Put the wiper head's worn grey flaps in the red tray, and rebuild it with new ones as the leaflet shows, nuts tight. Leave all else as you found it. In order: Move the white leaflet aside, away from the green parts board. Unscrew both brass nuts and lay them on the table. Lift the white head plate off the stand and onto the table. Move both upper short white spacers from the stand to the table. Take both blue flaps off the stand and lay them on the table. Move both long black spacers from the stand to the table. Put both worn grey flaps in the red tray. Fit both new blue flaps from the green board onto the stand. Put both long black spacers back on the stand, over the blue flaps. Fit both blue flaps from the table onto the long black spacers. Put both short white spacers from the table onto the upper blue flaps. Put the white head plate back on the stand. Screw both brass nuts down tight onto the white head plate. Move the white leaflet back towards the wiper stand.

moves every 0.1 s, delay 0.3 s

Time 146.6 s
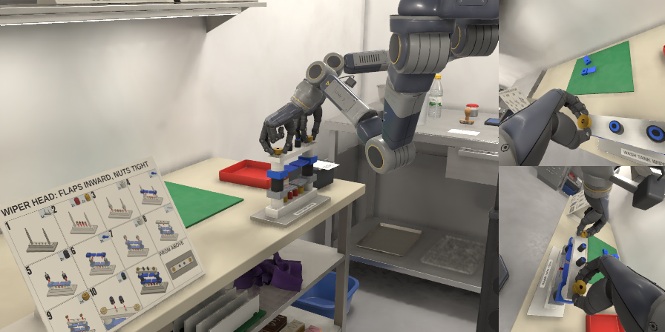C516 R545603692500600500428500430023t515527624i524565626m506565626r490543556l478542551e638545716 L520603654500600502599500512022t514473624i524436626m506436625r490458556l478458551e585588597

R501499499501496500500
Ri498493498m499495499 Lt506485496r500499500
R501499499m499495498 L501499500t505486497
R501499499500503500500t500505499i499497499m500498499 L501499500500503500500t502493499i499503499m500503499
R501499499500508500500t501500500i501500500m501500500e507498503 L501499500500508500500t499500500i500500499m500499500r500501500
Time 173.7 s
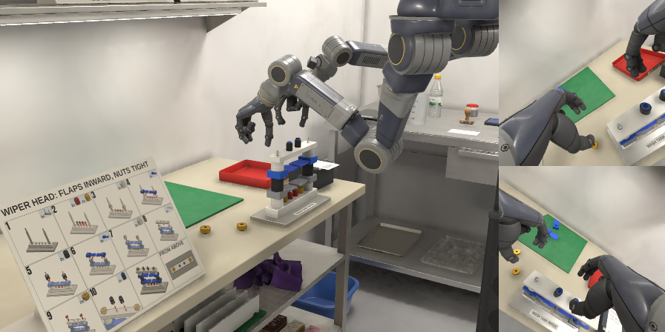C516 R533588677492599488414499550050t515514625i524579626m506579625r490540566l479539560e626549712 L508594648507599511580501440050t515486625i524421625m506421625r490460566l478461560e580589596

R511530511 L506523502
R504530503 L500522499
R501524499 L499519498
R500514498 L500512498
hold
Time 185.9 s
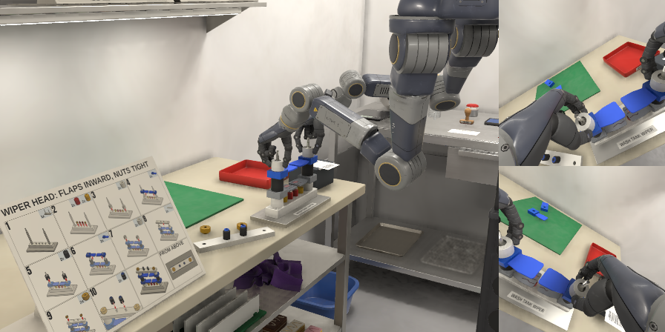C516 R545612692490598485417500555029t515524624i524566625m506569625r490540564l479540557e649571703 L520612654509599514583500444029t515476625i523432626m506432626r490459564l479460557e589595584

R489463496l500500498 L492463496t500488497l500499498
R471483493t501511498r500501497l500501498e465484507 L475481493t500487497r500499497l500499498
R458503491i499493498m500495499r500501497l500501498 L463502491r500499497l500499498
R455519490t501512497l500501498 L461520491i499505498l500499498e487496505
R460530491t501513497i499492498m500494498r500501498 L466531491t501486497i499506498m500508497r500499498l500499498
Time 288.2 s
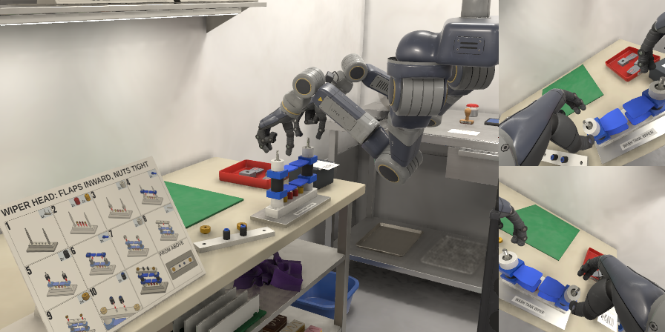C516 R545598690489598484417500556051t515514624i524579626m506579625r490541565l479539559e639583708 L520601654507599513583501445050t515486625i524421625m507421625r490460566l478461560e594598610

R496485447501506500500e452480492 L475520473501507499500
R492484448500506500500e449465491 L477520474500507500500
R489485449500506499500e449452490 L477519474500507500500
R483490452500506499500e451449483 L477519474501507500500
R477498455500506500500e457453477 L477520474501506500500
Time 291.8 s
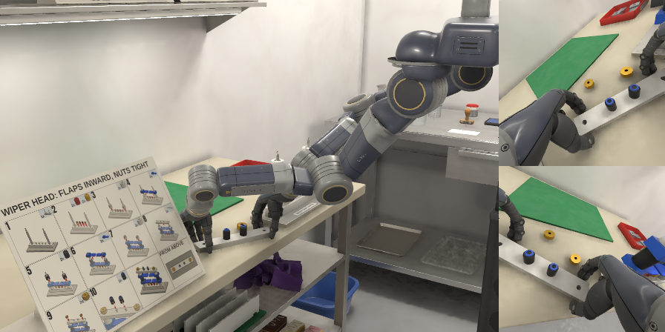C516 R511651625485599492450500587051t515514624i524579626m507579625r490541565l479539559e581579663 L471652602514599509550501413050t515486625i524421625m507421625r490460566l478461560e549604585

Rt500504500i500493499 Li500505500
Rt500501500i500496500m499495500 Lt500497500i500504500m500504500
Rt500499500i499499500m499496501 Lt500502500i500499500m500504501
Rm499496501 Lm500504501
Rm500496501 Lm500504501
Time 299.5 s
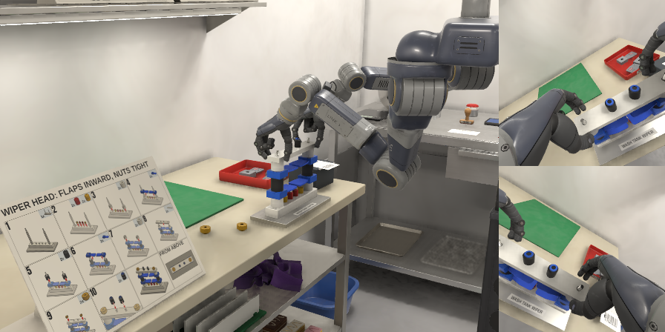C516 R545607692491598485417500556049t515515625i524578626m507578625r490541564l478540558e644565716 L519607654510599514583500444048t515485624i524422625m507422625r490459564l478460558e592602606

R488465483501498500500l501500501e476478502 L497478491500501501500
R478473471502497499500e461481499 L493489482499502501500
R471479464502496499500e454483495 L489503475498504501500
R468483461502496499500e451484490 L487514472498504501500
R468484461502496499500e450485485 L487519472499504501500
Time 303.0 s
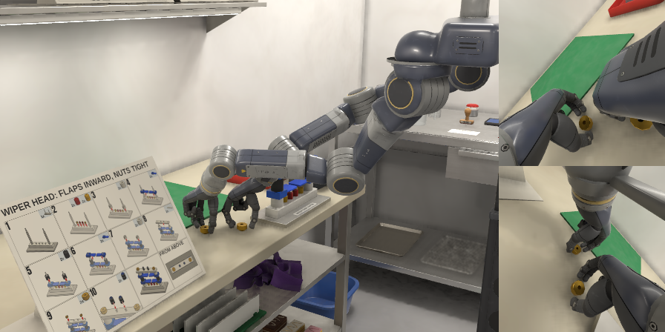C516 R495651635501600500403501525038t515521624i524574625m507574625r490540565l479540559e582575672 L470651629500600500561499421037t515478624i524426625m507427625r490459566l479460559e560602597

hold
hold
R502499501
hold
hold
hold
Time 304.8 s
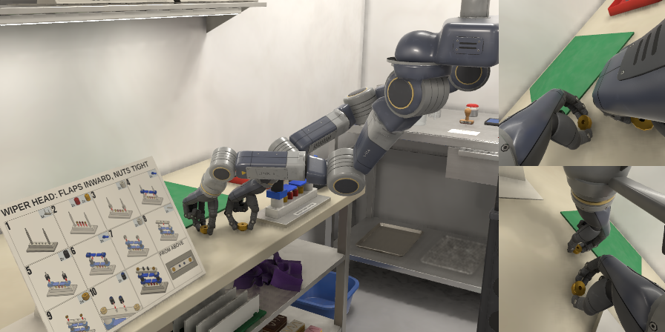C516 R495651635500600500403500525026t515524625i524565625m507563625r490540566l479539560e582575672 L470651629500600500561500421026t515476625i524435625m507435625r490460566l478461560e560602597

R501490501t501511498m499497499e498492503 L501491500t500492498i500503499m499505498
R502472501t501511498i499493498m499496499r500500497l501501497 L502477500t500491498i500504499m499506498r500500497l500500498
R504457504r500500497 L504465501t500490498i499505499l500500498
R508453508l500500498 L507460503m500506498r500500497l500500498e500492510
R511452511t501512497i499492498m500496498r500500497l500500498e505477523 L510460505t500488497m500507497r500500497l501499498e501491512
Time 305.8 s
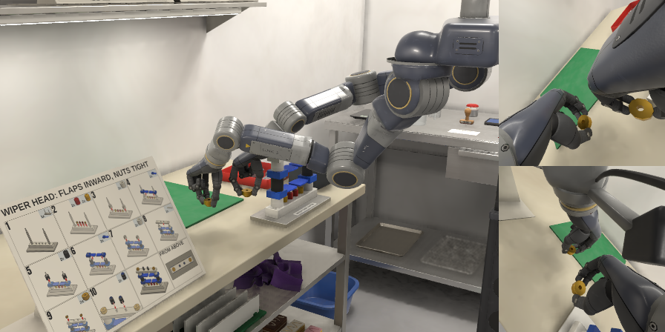C516 R499625639500600500403500525022t514526624i524564626m506563625r490540560l479540554e585562684 L474630631500600500561500421022t516474624i524435625m506437625r491460559l479460554e561599602

R512452513e510478514 L514531506
R512453513e509477512 L512538505
R509464510r499502499 L508530503r500498499
R505483504 L504514501
hold
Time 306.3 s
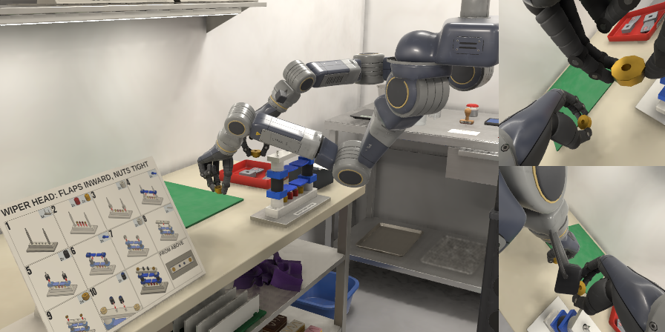C516 R505599647500600500403500525022t514527624i524564626m506562625r490542556l478542551e590550694 L481627634500600500561500421022t516473624i523435625m506437626r490459557l479458551e566600603

R501500499
hold
hold
R501499499
hold
hold
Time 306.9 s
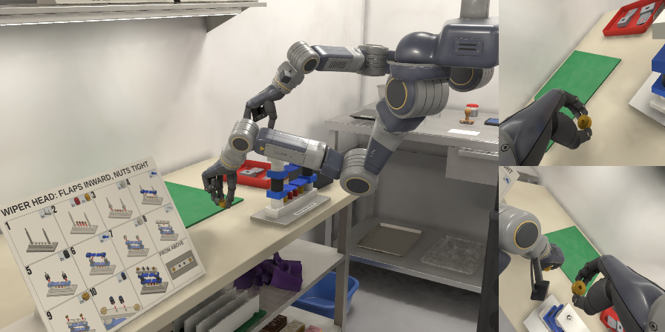C516 R507590650500600500403501525022t514527624i524564626m506562625r490543556l478542551e592545696 L483635635500600500561500421022t516473624i523435625m506437626r490457556l479458551e569604601

R501499499e500500500 Le499497500
R501495499e500496500 L501494499e499493500
R501487499e500489500 L501487499e499486500
R502479499e500482500 L501479499t500487496m500509496e499480501
R502474499e500478500 L501474500e498477502
R501474499e500478500 L501474500e498478502
R501477499e500480500 L501477499e498479501
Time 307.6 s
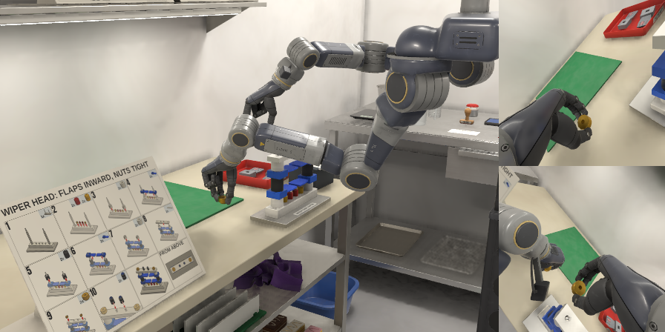C516 R507586650500600500403500525022t514527624i524564626m506562625r490543556l478542551e592543696 L483631635500600500561500421022t516473624i523435625m506437626r490457556l479458551e569601601

R501481499e500482500 L501481499e499480500
R501481499e500482500 L501481499e499480500
R501483500e500483500 L501483499e500480500
R501488500i498490497m500496499e500487500 L501488499e500484499
Re500495500
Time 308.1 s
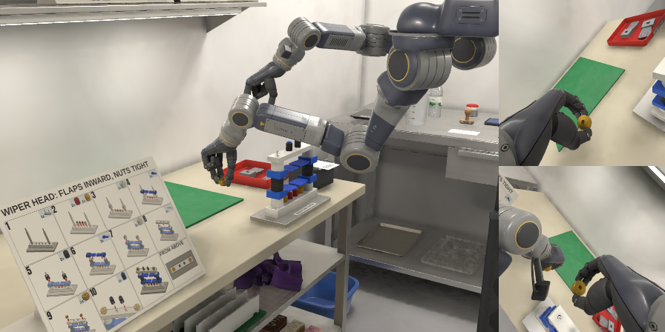C516 R507574649500600500403500525022t514527624i524564626m506562625r490543556l478542551e592531696 L483618635500600500561500421022t515474624i523436625m507437625r490457556l479458551e569589601

hold
L501499500
hold
hold
R514507512 L514492506
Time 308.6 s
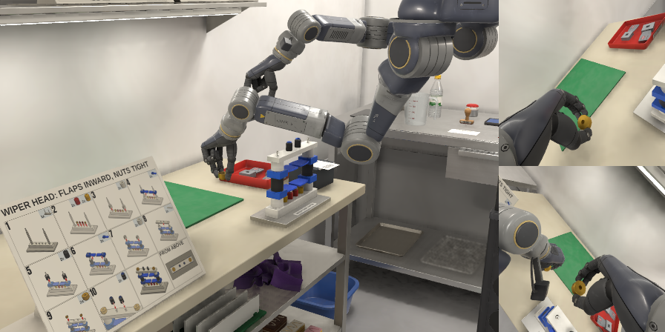C516 R507570650500600500403501525022t514527624i524564626m506563625r490543556l478542551e592525696 L483615635500600500561500421022t515474624i523436625m507437625r490457556l479458551e569583601

R527515526e527510524 L527485512
R532517534e534511527 L532482515
R532517534e535511524 L533483516
R530518532e537511522 L531483515
R529517531e540512520 L529483514
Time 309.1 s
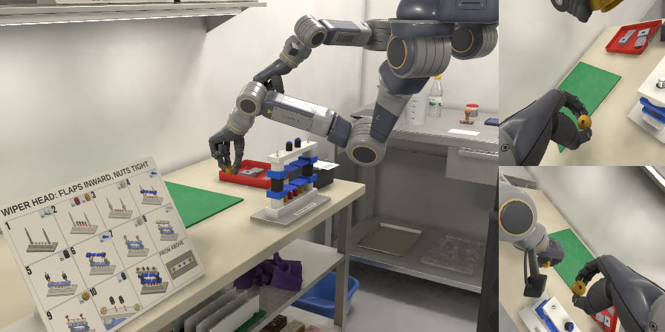C516 R514575657500600500403500525022t514527624i524564626m506563625r490543556l478542551e598528701 L489611639500600500561500421022t515474624i523436625m507437625r490457556l479458551e573584601

R528517530e539513516 L529484513
R529517530e541511514 L529484513
R529517531e541510511 L530484513
R529517531e541509508 L529484513
R527516528e537508505 L525486511
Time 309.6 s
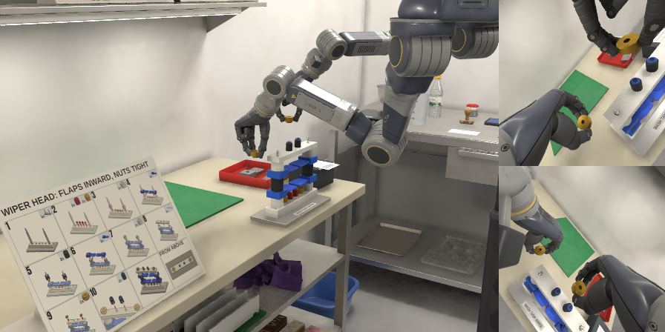C516 R530585675500600500403500525022t514527624i524564626m506563625r490543556l478542551e619534713 L506602647500600500561500421022t515474624i523436625m507437625r490457556l479458551e583585601

R522514523e530508502 L520489509
R514515514e520509500 L513499505
R507515506e510507499 L506507502
R502510501e502505499 L502507499
Re500501500 L501502498501500500500
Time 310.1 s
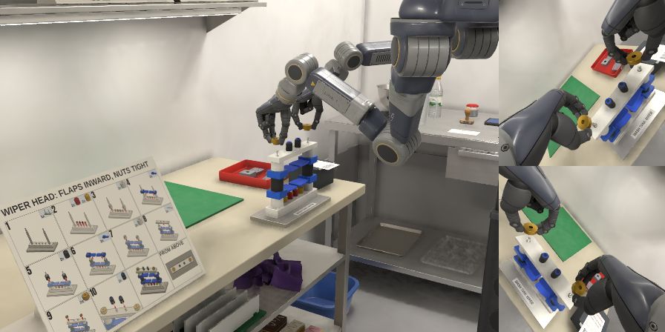C516 R544594691500600499403500525022t514527624i524564626m506563625r490543556l478542551e641539717 L520595654500600500561500421022t515474624i523436625m507437625r490457556l479458551e590585602

hold
L501499499t499486497i499505499
Rt502514497i498489497
R500501498 L499501498
R499503497501501501500 L498503498500501500500
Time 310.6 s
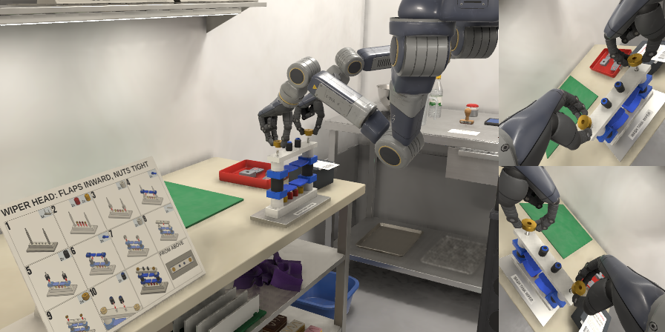C516 R545598692500600500403500525022t514527624i524564626m506563625r490543556l478542551e643541717 L520598655500600500561500421022t515474624i523436625m507437625r490457556l479458551e592586600

R499504497 L499505498
R500504497 L500505498
R501504498 L500505498
R501504499 L500505498
hold
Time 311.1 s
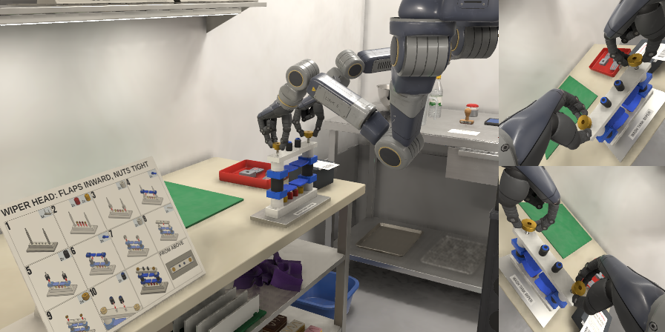C516 R545599692500600500403499526022t514526625i523564626m506562625r490543556l478542551e643542716 L520599655500600500560500420022t515474624i523436625m507437625r490457556l479458551e591587599

hold
R500499498
hold
L501499499
hold
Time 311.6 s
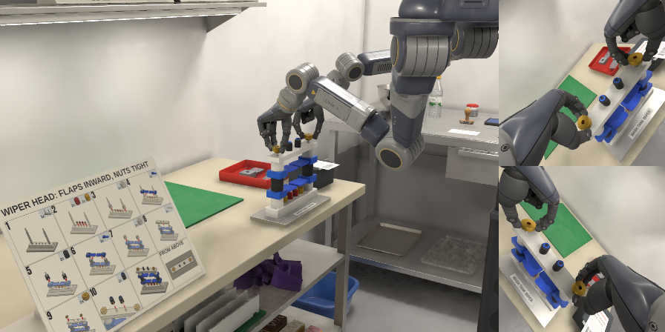C516 R545601692500600500403499526022t514526625i523564626m506562625r490543556l478542551e643543716 L520601654500600500560500420022t514474624i523436625m507437625r490457556l479458551e592587598

R500499498
R500499497 Lt502486497i500504499m499509496
hold
hold
R500501498 L500502498
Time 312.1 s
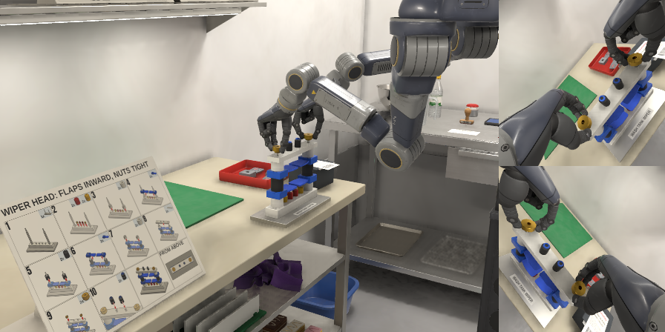C516 R545601692500600500403499526022t514526625i523564626m506562625r490543556l478542551e643544716 L520601655500600500560500420022t514474624i523436625m507437625r490457556l479458551e592587598

R500504498 L500504498
hold
hold
L500500499t500485496
hold
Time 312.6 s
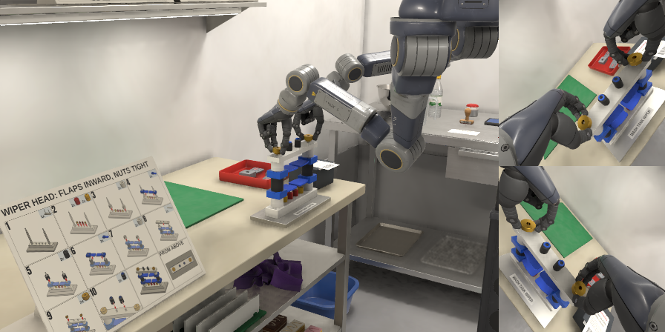C516 R545602692500600500403499526022t513526625i523563626m506563625r490543556l478542551e643544716 L520602654500600500560500420022t516474625i524436625m506438625r490457556l479458551e592588598

hold
R500499497500502500500 L500500499500502500500
R500500497500508500500 L500500499500508500500
R500500497500525500500e483511496 L500501499500526500500
R500500497499543500500t505514497 L500501499500543500500
R499500497500552500500e455519487 L500501499500552500500t499486497e465487515
R499500497500555500500 L500501499500555500500
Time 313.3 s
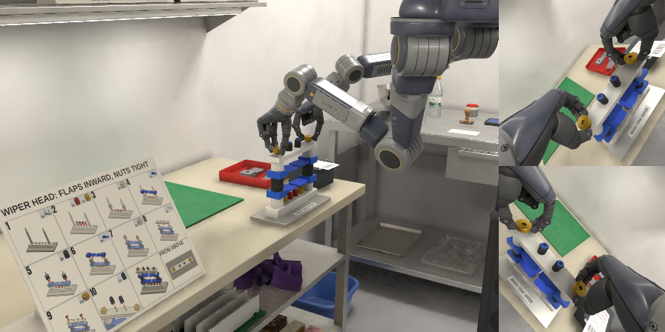C516 R545602692500600500407499536022t512526624i523563626m506563625r490543556l478542551e642545716 L520602654500600500551500414022t516474624i524436625m506438625r490457556l479458551e591588598

R499500497500556500500e447515477 L500501499501556500500
R500500497500554500500t507514496 L499501498501554499500
R500500497500541499500 L499501498500540499500
R499500497500526499500 L499500498500525500500t497485496m500507497
R499500497500518500500e484501490 L500500498501518500500
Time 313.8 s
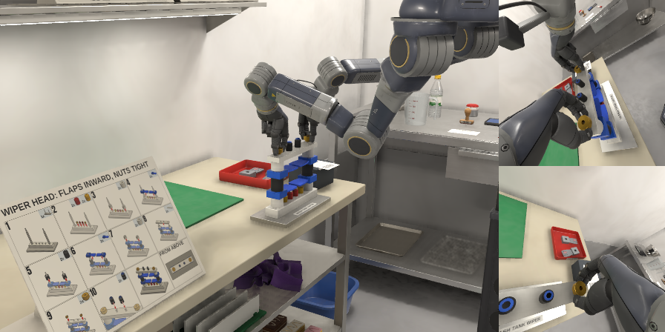C516 R545602692499600500478500598022t512526624i523563626m506563625r490543556l478542551e620555708 L520603655499600500456499410022t516474625i524437625m506439624r490457556l479458551e572581604

R499500497500516500500e486494495 L500501498500517500500
R499500497500516500500e484485498 L499500500500517500500e483493498
R498500497500516500500e484479500 L499500500500516500500e474498487
R498500497500515500500e486480499 L499500499500514500500e474499483
L499501498
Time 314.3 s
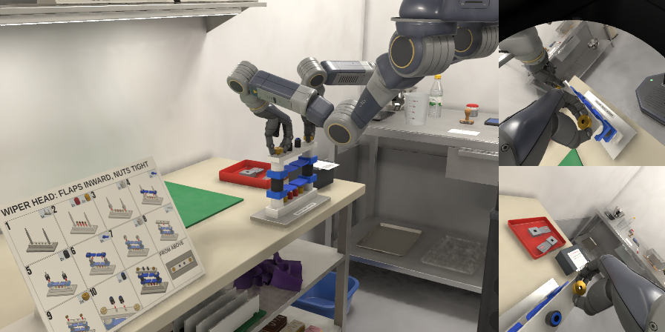C516 R545602692500600500524500597022t514527624i523564626m506563625r490543556l478542551e608557700 L520603654500600500421499439021t516474625i524436625m506438624r490457556l479458551e560574606

R498500498 L499501498501502500500
Rt504512497i498488496 Lt496487496i499506498
hold
R498500498499499500500t503508499i499492498m500497499 L499501499500498500500t498492498i499504499m500505498
R498500498499495500500t501502500i500498500m500499500e501492504 L499501499500494500500t500498500i500501500m500501500
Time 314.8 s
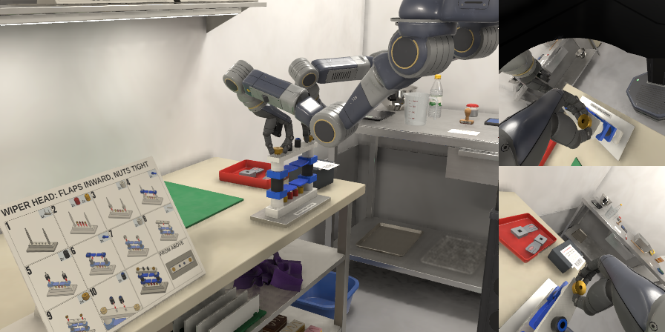C516 R545602692500600501539499592022t514527624i523564626m506564625r490543556l478542551e603550700 L520603654499600500412500453021t516473624i524435625m506438624r490457556l479458551e552574601

R498500498500485501500t500499500i500501500m500501500 L499500499500485500500t501501500i500499500m500499500
R498500498500467501500t500498500i500502500m500502500e518488516 L500500499500467500500t501502500i500497500m500498500
R499499498500452500500t500496500i500503500m500503500 L500501499500452500500t501503500i500496500m500497500
R501499498500446500500t500495500i500506500m500505500r500499501l500500501e539482525 L501500498500447500500t500504500i500495500m500494500r500500501l500500501
R502498498500446500500t501497500m500505499r500498504l500499504 L502498498500446500500r500500503l500500503
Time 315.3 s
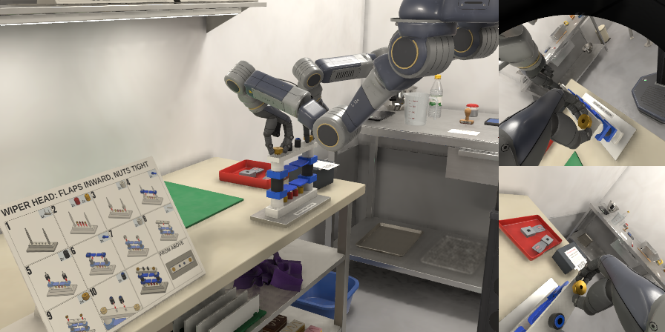C516 R545603692499600500523500597025t514526624i524566626m506566626r490543556l478542551e605548702 L520603655500600500422500438024t516474625i525434625m506436625r490457556l479458551e553576601

R503498499500447500500i500503499l501497504e549481521 L502498499500446500500t499502500i499498500m500496500r500501503l500501503
R502499500500447501500m501501499r500498506l500499504e548479516 L502499499500447500500t499500500r500502507l501502505
R501499500500449501500m501500500r500500504 L501500499500449500500r500501504l500501503
R500499500500452500500r500500504l500500502e532477507 L500500499500452501500m501499500r499500504l500500503
R500499500500460500500r500501503l501500502 L500500500500461501500r500500502l500500502
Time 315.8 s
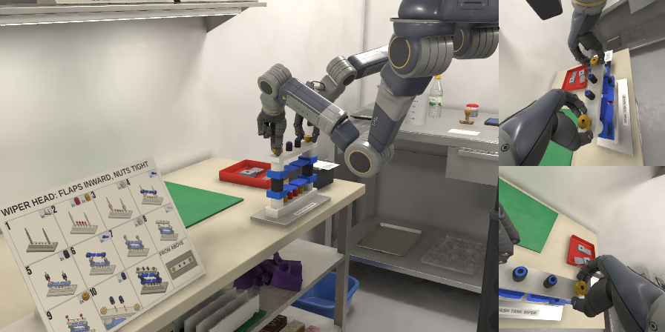C516 R545602691500600500430500571035t515522624i524571626m506572625r490541559l478540554e626539715 L520603654500600500512500401034t516478624i524429625m506430625r490458559l478459554e572590593

R500499500499469501500r500500502 L500500499500469500500r500500502
R500499500499473501500r500500502l501500502 L500500499500473500500r500500502
R500498500500474501500 L501499499500473500500r500500502l500501501
R500499500501473500500r500499501 L501499499500473500500r500501501
R500499500500473500500l500499501e502527499 L501499499500473500500r500501501
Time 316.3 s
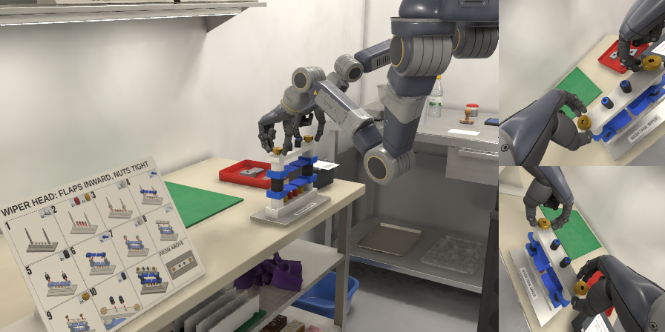C516 R545603691500600500400500502035t515522624i524571625m507572625r490541565l478540557e640527718 L520603654500600500577500436034t515478624i523429625m507429625r490459564l478460558e583593588

R500499498500472500500e502541497 L501500499500473500500l501500501
R500499498500470500500e497546494 L501500499500471500500
R500499498500462500500e483545490 L500500499500463500500
R501499498500454500500 L500499499500455500500
R501500498501449500500 L500499498500450500500
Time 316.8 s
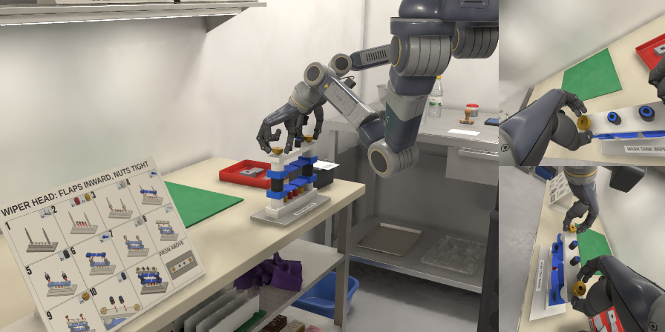C516 R545602692500600500412500452035t515522624i524571625m507572625r490540566l478539559e642535718 L520603655500600500599500484034t515478624i523429625m507429625r490460566l479461559e586591593

R500500498501449500500 L500499498500450500500
R499499498500467500500 L500499498500467500500
R500498498500488500500 L500499498500488500500
L502499498500498500500
L502498498
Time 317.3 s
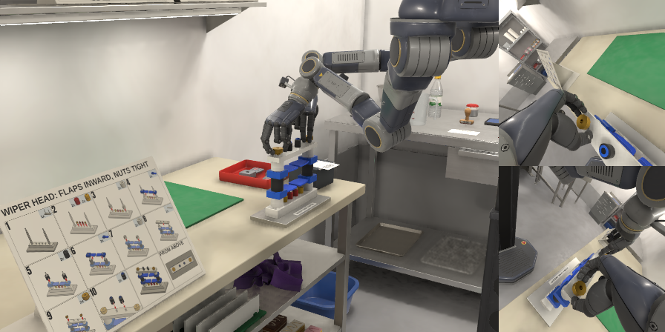C516 R545602691499600499478499402035t515522624i524571625m507572625r490540566l478539559e625547712 L520602655499600500578500563034t515478624i523429625m507428625r490460566l479461560e585578609

hold
R499500499
hold
L498501498
hold
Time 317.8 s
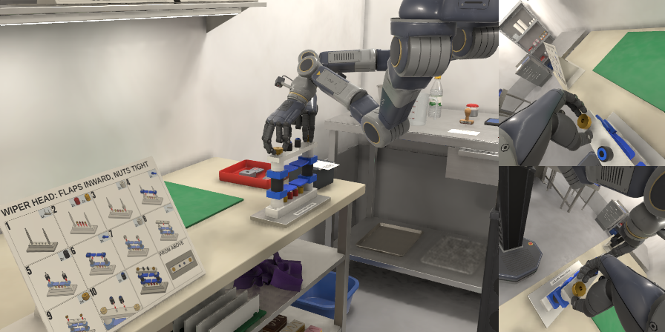C516 R545602691499600499482499402035t515522624i524571625m507572625r490540566l478539559e622546712 L520602654499600500574501567034t515478624i523429625m507428625r490460566l479461560e585576612

hold
hold
Rt500505500i500496500m500495500 Lt500495500i500504500m500504500
R501500499501500500500
Ri500496500m500495500 Lt500495500i500504500m500504500
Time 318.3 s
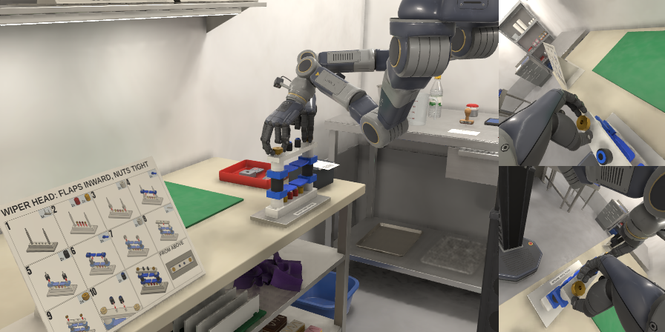C516 R545602691499600500482499402035t515522624i524571625m507572625r490540566l478539559e622546712 L520603654499600500575500567034t515478624i523429625m507428625r490460566l479461560e584576612

R500499498t500499500i500496500m500495500 L500499498500501500500t500500499i500504500m500504500
R500499498500501500500i500496500m500495500 Lt500500499i500504500m500504500
R500499498500502500500i500495500m500495500 L500500498500502500500i500504500m500505500
R501499498500505500500t500502500i500499500m500499500 L501500498500505500500t500501500i500505500m500499500
R501499499500511500500t501508499i499498499m499498499r500500499l501500499e509499503 L501500499500511500500i500505500
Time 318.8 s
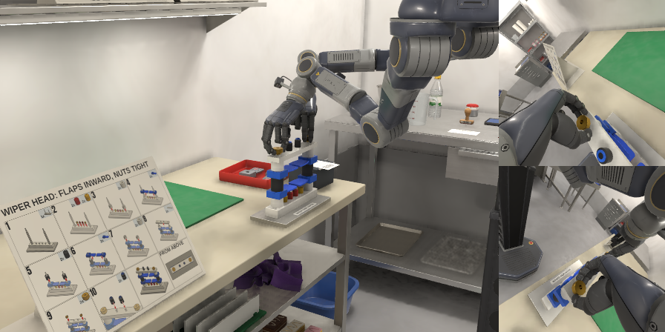C516 R545602692499600500482500402026t515525624i524567625m507565625r490540566l478539559e622546712 L520603654500600500575501566026t515475624i523434625m507433625r490460566l479461560e584576611

R501500500500528500500t501513497i499496498m499496497r500500497l501500497 L501500499500527500500t500498500i500501500m500502500
R501500499500544500500t502513497i499495498m499495497e540504508 L501500499501543500500t500492499i499502499m499505499r500500498l500500499
R502499497500548500500t502512497i499494498m500494497r500500497 L502499498500548500500t501489498i499503498m499507498r500500497l500500497
R501499497500547501500i499493498m500494498r500500497l501501497 L501498497500547500500t500488498i499506498m499507498e502520472
R500499497500543501500 L500499497500543500500t499489497i499507497m500507497r500500497l501500497
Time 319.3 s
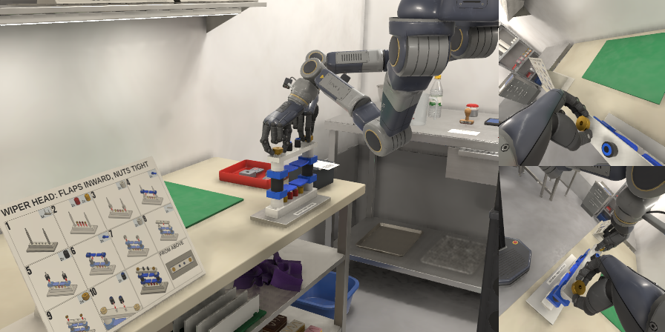C516 R545603692500600500452500412023t514527624i524565625m506563625r490540564l479539557e628547713 L519603655500600500592500540025t515476624i524438626m507435626r490460566l479461560e586580607

R501499497500538500500r500500497e514494502 L500498497500538500500t498489497i499507498r500500497l501499498
R501499497500536500500t503512497r500501497l500500498 L499498497501535500500l501499498
R501499496500536500500 L499498497501535500500r500500497l500500498
R501499496500536500500 L499498497500536500500t497488497l500500498
R500499496500536500500r500501498l500501499 L499498497500536500500
